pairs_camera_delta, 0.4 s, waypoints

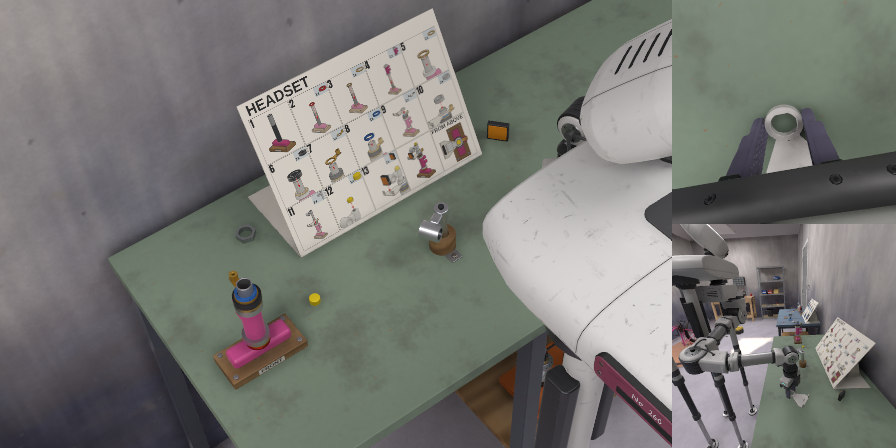R 427 -22 1826, 9 66 75, -100 5 8, 37. Base. Camera 1398, -9 -66 -75

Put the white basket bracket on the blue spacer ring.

position x=-11 y=-20 z=-28 rotation rx=+0.2 ry=+1.5 rz=+1.7 grip=-10 | base forward=+0 left=+0 turn_left=+0.0
